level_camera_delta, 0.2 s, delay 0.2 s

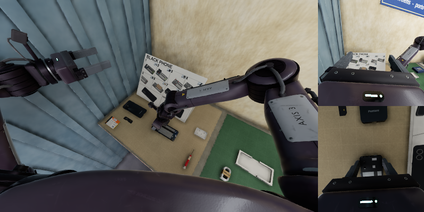R -10 638 323, -24 96 17, 54 -1 84, 67. L -197 211 350, 78 7 63, 63 -7 -77, 110. Base. Head 5 54. Camera 1513, 0 81 58, 100 0 0

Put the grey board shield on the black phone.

R501505501500500500505 L501499499500500500500 B500500500 E501500
